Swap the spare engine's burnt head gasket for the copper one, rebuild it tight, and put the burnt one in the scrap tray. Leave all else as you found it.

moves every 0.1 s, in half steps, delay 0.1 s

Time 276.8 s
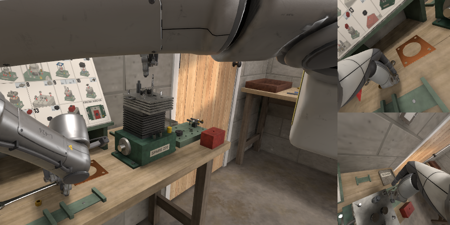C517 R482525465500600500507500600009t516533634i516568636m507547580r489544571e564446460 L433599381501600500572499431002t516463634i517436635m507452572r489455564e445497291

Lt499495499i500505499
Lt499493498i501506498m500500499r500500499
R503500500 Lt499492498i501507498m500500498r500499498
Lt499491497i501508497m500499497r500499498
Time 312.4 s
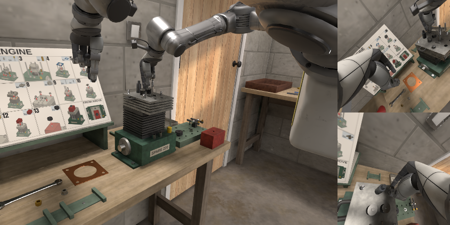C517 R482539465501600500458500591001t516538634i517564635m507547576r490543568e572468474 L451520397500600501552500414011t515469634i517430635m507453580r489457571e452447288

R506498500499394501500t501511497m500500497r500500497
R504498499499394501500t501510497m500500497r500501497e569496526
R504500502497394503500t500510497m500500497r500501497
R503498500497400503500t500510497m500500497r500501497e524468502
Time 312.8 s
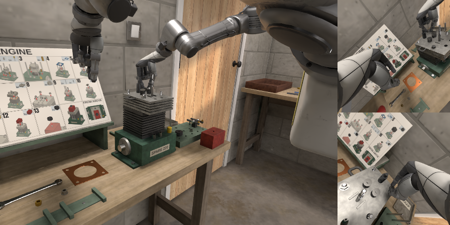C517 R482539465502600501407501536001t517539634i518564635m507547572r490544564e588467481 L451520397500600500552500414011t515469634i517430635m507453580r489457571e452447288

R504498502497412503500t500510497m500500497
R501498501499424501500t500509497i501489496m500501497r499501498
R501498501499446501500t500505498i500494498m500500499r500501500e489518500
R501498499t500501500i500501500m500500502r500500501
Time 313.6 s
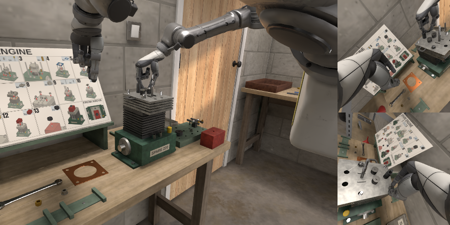C517 R482539466501600500400501493003t516537634i517566635m507548571r489545562e591462481 L451520397500600500552500414011t515469634i517430635m507453580r489457571e452447288

R503500497501592501500t500498500i500502500
R501498499501602501500i500502500
R500498497501606501500
R500498497501606501500t500499500m500500502r500500502e423504468
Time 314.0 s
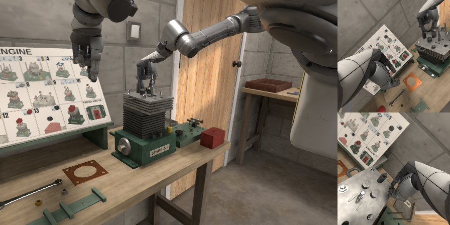C517 R482539466500600499418501557006t516535634i517568635m507548571r489545562e588466480 L451520397500600500552500414011t515469634i517430635m507453580r489457571e452447288

R501500499501606499500t500498500m500498504r500499505
R501498499501606499500i499500500m500499505r500499506
R503498497502604496500t500499500i499500500m500500507r500499507e408508447
R503498497502576496500t501504500i500497500m500501506
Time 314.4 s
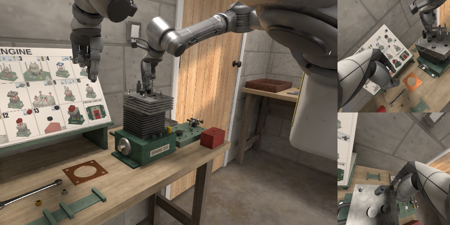C517 R482539466498600499481501598007t516534634i517569635m507546575r489543568e572467473 L451520397500600500552500414011t515469634i517430635m507453580r489457571e452447288

Ri500495500
Ri500495500
R506498500501502499500t500504500i500495500
Rt500503499i500496499m500500499r500500499
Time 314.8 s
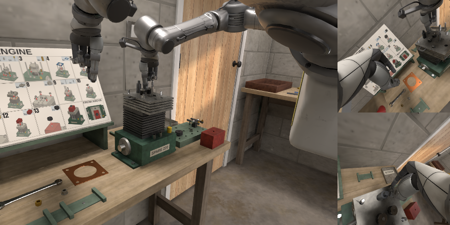C517 R482539466500600500505500600003t516536634i517565636m507547580r489543572e564468468 L451520397500600500552500414011t515469634i517430635m507453580r489457571e452447288

R504498499500496500500t500508497i501493497m500500497r500501497
R503500500500468500500t501511496i502489496m500500496r500500497
R503498500500430500500t501510497r500500497e550494532
R506496500500430500500t501510497m500500497r500500497
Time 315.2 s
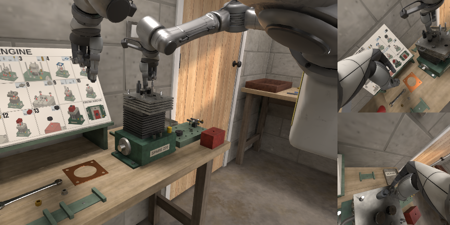C517 R481539465500600500490500599001t517538634i517564635m507547577r489543569e566468469 L451520396500600501552500414011t515469634i517430635m507453580r489457571e452447288

R508498500500462500500t501510497m500500497r500500497
R506498500t500510497m500500497r500500497
Rt500510497m500500497r500501497
R504498502499500501500t500510497m500500497r500501497
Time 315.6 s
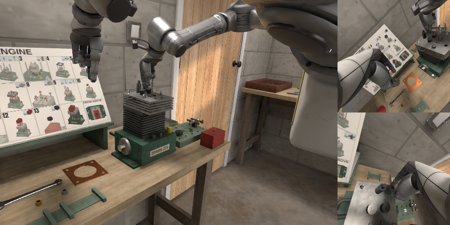C517 R482539465501600501465500594001t517538634i517564635m507547574r489544565e572467473 L451520396500600500552500414011t515469634i517430635m507453580r489457571e452447288

R504498502499474501500t500510497m500500497r500501497
R504498502499434501500t500510497m500500497r500501498e553500527
R507498502499404501500t500510497m500500497
R507498502500394500500t500510497m500501498r500502499
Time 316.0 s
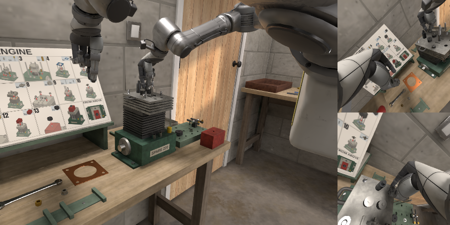C517 R481539465500600500438500579001t517538634i517563635m507548570r489545561e578466476 L451520397500600501552500414011t515469634i517430635m507453580r489457571e452447288

R506498503499396501500t500510497e560498523
R506500503499398501500t500510497m500501499
R506500503499404501500t500510497e518464499
R504498504499416501500t500510497
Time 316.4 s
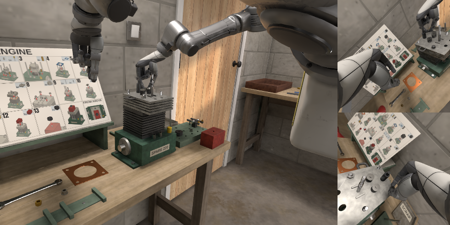C517 R482539465501600501401501515001t517539634i517563635m507549568r489547560e590465481 L451520396500600501552500414011t515469634i517430635m507453580r489457571e452447288

R503498506499426501500t500509497
R501498504497448503500t500504499i500495499
R501498501497480503500t500501500i499500500e496524504
R503498503500518500500t500500499i500501500
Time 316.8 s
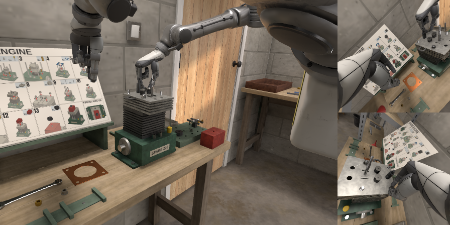C517 R482539465500600500404500471002t516537634i517563636m507549568r489547560e590461480 L451520396500600501552500414011t515469634i517430635m507453580r489457571e452447288

R504500502501550499500t500500499i500501500e501492499
R503498497500568500500t500499500i500500499
R503500494499582501500t500498500i500500499
R503500497500594500500t500498500i500501499
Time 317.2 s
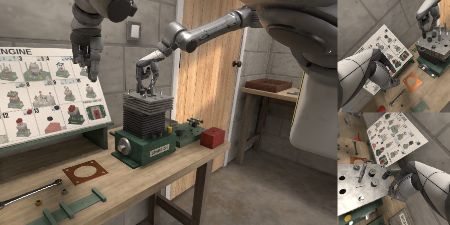C517 R482539466501600500400501507005t516536634i517566635m507549568r489547560e591461480 L451520397500600500552500414011t515469634i517430635m507453580r489457571e452447288

R501498499501602501500t500499500i500501500
R500498497501606501500e434512477
R500498497501606501500t500499500m500500502r500498504
R500498497501606499500i500501500m500498508r500499505e411504458
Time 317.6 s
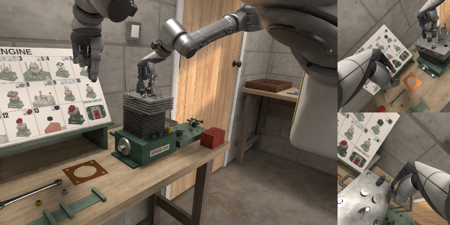C517 R482539466499600499432501573007t516535634i517567635m507549568r489547561e584465479 L451520397500600500552500414011t515469634i517430635m507453580r489457571e452447288

R501498499503606497500t500499501m500499505r500499506
R501498499503604497500t500498501m499499510r500498508e405508444
R503500497503572497500t500502500i500496500r500498506
R504500496500528497500t501505500
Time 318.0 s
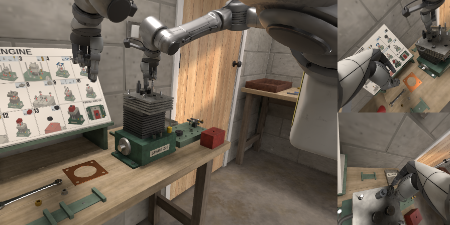C517 R482539466499600500499500600008t516533634i517568635m507547578r489544570e567466470 L451520397500600500552500414011t515469634i517430635m507453580r489457571e452447288

R504500499500504497500i500496500
R506500500501504499500t501504500
R504500499500502500500t500501499
R503500500500496500500t500505498i500494498m500500498r500500498
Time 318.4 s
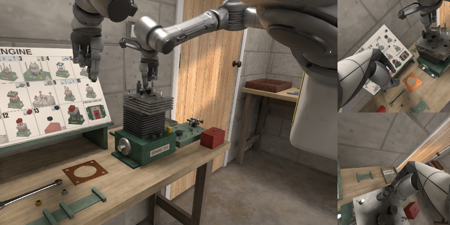C517 R482539465500600500506500600002t516537634i517565636m506547581r489543571e563466467 L451520397500600500552500414011t515469634i517430635m507453580r489457571e452447288

R503500500500498500500t500506498i501493498m500500496r500500497
R503500500500502500500t500506498i501493498r500500497
R503500500500476500500t500507498m500500497r500500497
R503500500500434500500t500508498i501493498m500500497r500500497e549492531
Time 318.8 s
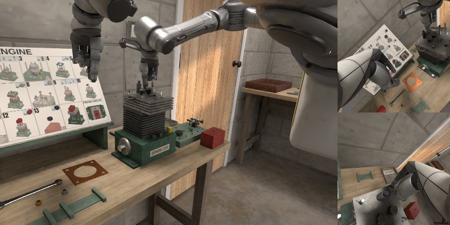C517 R482539465500600500503500600001t516538634i517563635m506547577r489544568e564466468 L451520397500600500552500414011t515469634i517430635m507453580r489457571e452447288

R506498500500406500500t500509497i501492497m500500497r500500497
R506498500499398501500t501510497i502491497m500500497r500500497
R503500500499398501500t501510497i502490497m500500497r500501497e581504542
R503500500499398501500t500510497m500500497r500501497
